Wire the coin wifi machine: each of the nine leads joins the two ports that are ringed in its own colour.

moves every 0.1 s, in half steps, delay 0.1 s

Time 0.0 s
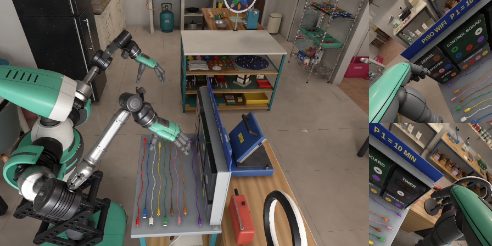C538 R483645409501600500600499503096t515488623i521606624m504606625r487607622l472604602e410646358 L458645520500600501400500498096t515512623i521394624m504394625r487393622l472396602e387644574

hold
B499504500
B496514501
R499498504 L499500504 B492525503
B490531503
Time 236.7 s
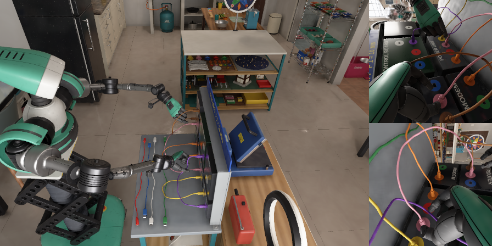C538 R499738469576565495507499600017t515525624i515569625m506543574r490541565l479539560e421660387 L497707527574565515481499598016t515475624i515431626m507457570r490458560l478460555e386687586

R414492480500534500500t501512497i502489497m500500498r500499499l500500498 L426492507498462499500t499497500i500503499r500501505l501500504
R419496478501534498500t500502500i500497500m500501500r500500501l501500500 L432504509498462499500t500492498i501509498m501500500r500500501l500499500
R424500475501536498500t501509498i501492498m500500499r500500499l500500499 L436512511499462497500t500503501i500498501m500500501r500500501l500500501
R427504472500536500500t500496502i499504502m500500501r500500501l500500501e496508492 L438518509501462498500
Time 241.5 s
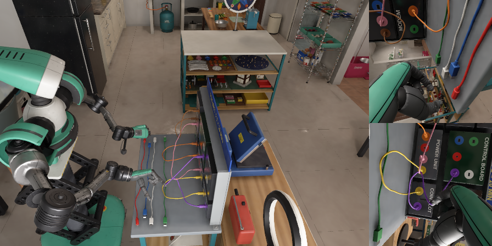C538 R470728427569554451565485575056t515494624i515587628m507543574r490540566l478539560e398663358 L441746539504565576400505500011t515472625i515435625m506456575r490460566l479461560e369715574

R508498490493466496500i501493500
R509496492495466496500i501496500
R510496495495466496500i501500500
R510494495493466496500i500504499
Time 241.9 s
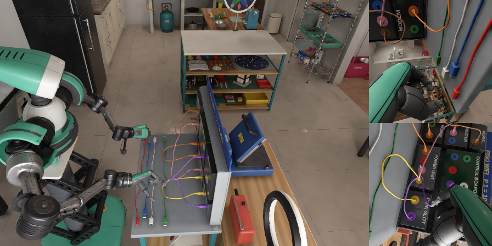C538 R472726426581549467544487589055t515494624i516585628m507543574r490540566l478539560e389663353 L441746539504565576400505500011t515472625i515435625m506456575r490460566l479461560e369715574

R512494495493464496500i500506499
R513492498493464496500i500507499
R515492499496466494500i499508499
R515490501496468494500i499508499
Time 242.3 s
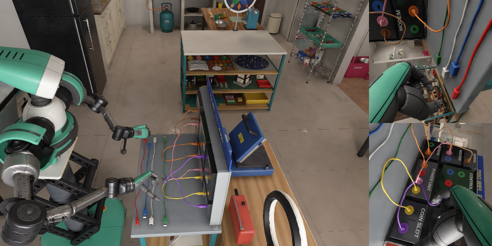C538 R475724426588545486520490597059t515494624i516592627m507543574r490540566l478539560e382663350 L441746539504565576400505500011t515472625i515435625m506456575r490460566l479461560e369715574

R513492500495470496500
R511492504495472496500i500503499
R510494501495476496500e492514498
R511496499497482497500e506496502
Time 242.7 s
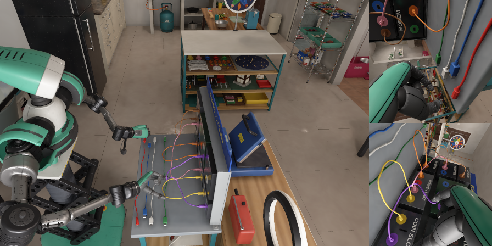C538 R478722428591542504499493600061t515494624i515597626m507543574r490540566l478539560e380666349 L441746539504565576400505500011t515472625i515435625m506456575r490460566l479461560e369715574

R508494501497484497500e517474506
R507494504499484497500e521464507
R505494504499486497500
R507494504497482497500
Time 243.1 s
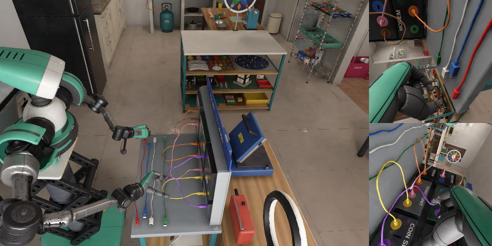C538 R479721428591540514487496599060t515494624i515595627m507543574r490540566l478539560e384660350 L441746539504565576400505500011t515472625i515435625m506456575r490460566l479461560e369715574

R511490506495474496500e536454520
R511492506496476499500e532460519
R506498502497486501500
hold
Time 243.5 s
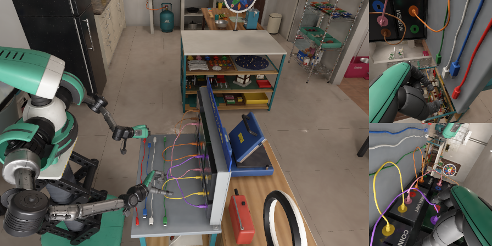C538 R481720429588539526472499596060t515494624i515595627m507543574r490540566l478539560e390653354 L441746539504565576400505500011t515472625i515435625m506456575r490460566l479461560e369715574

hold
R485494506
R475490511
R470488513
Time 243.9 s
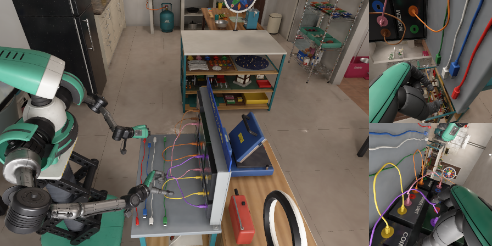C538 R479719430588539527471499596060t515494624i515595627m507543574r490540566l478539560e388653353 L441746539504565576400505500011t515472625i515435625m506456575r490460566l479461560e369715574

R470490513
R470490513
R471490512
R471488512
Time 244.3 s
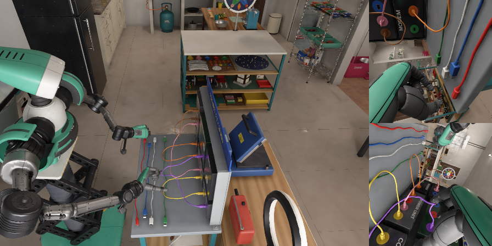C538 R473717433588539527471499596060t515494624i515595627m507543574r490540566l478539560e383654350 L441746539504565576400505500011t515472625i515435625m506456575r490460566l479461560e369715574

R473490512
R482494509
hold
hold
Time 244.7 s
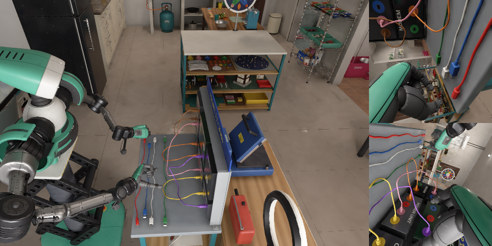C538 R468716435588539527471499596060t515494624i515595627m507543574r490540566l478539560e380655349 L441746539504565576400505500011t515472625i515435625m506456575r490460566l479461560e369715574

hold
hold
hold
hold
hold
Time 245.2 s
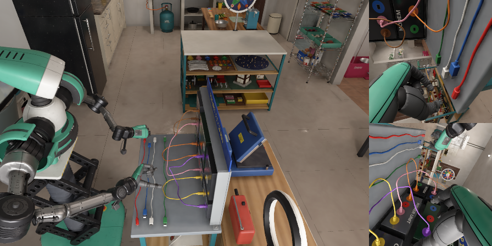C538 R469716435588539527471499596060t515494624i515595627m507543574r490540566l478539560e380655349 L441746539504565576400505500011t515472625i515435625m506456575r490460566l479461560e369715574

R495502496508502502500t500504500i500503499
R487504494516506503500t500509500i500498499 L499498497
R484504493520506504500t500511500i500495499e473534491 L497498497
R483502494519506506500t500511500e471530491 L495498496
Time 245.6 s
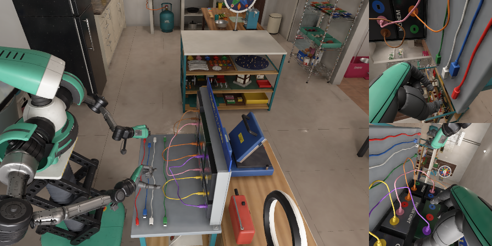C538 R467716434588538528474490596050t515503625i515591628m507543574r490540566l478539560e376659347 L441746538504565576400505500011t515472625i515435625m506456575r490460566l479461560e369715574

R483504494521508507500t500510500e475528494
R483504494523508506500t500510500i500496499e477524494 L500502500
R484506493522508505500t500510499i500491499e478522497 L500502500
R484504493522508505500t500509500i500491500
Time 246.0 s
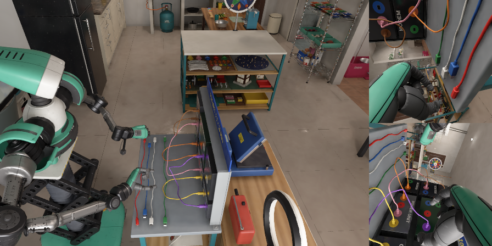C538 R463717432588538529480474594035t515515625i515585626m507543574r490540566l478539560e371664346 L440746538504565576400505500011t515472625i515435625m506456575r490460566l479461560e369715574

R484504493521510507500t500509500i500490500 L500500500501498498500
R484504493521510507500t500508500i500488500 L500502500
R485506493520510504500t500508500i500488500
R485506493518512504500t500500499i500497500 L500502500
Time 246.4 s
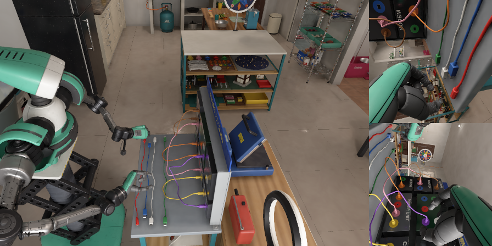C538 R460718431588538529488459590018t515525624i515571626m507543574r490540566l478539560e368666345 L440747538503564576400506499011t515472625i515435625m506456575r490460566l479461560e369716573

R485506493517512506500t500506499i500494499m500500499r500500499l500500498
R485506493517512506500t500502500i500496500m500500501r499500500l501500500 L498502499
R485506493517512506500t500502500i500495499m499500500
R485504493517512506500t500499501i499499500m500500501r500500501l500500501
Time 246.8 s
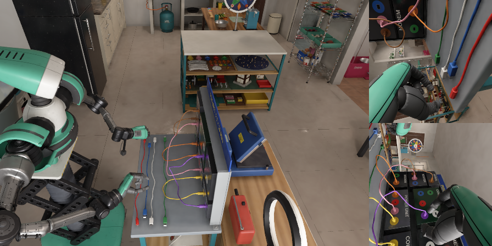C538 R457720429589538526498447585012t515528624i516566625m506543574r490540566l479539560e366666345 L440747538503564576400506499011t515472625i515435625m506456575r490460566l479461560e368716573

R487504494515512505500t500501500i500497500 L499502502
R487506494513514504500t501506499i501493499m500500498r500500498l500500498 L499502502500498500500
R487506494513514504500t500503500i500498500m499500500r500500499l501500500
R487506494515516507500t500499500i500502500 L500500500
